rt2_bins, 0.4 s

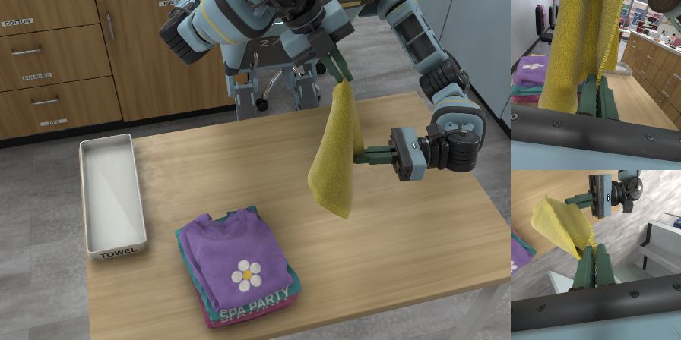R 620 -78 1212, 24 51 -83, -1 85 52, 4. L 626 -14 995, -18 -98 -3, -98 18 0, 3. Base. Camera 1327 -414 1828, -64 16 -75, 24 97 1

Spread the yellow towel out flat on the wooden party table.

0 127 127 123 134 133 132 252 126 152 133 163 115 138 251 128 128 128
